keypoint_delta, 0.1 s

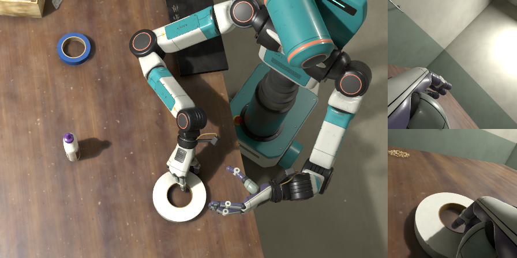R 148 1946 519, 28 92 -27, -56 -7 -83, 36, tips 15 9 122, 15 84 123, 7 36 86, -9 31 77, -18 32 70. L 216 1658 423, -90 4 43, 44 8 90, 93, tips 15 10 122, 21 -103 119, 4 -105 123, -13 -106 119, -28 -102 98. Camera 1967, 8 94 33, 100 -8 0

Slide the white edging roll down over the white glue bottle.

R500509500502499503497499496t499498500i500504499m500500501r500500500l501500501 L500500500
